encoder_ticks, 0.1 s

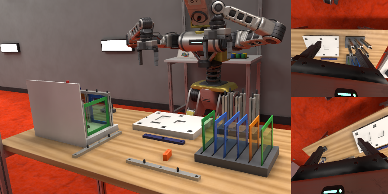R joints 96 22 -74 90 -84 108 -111, 447 -70 271, 0 0 -100, 0 100 0, 110. L joints 108 66 -78 106 -74 115 -136, 380 319 315, 0 0 -100, 0 100 0, 110. Torso joints 419. Base. Camera 1527 1085 477, -65 -72 -24, -73 68 -7
3142,2302,1205,3068,1090,3278,785,110,3276,2801,1159,3255,1205,3352,503,110,419,0,0,2048

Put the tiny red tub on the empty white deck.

3141,2299,1203,3062,1089,3278,782,110,3274,2800,1158,3251,1203,3351,499,110,419,5,0,2061
